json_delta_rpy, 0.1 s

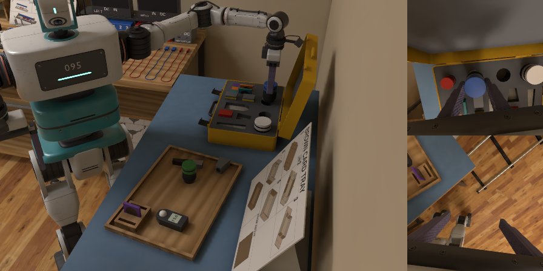R 372 -236 219, 0 0 -100, 0 -100 0, 128. L 214 702 132, 0 0 -100, 77 -64 0, 51. Base. Camera 1299 -187 934, -70 38 -60, 48 88 0

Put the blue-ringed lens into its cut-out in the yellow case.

{"left": {"position": {"x": -0.5, "y": -0.2, "z": -2.6}, "grip": 0.32}}
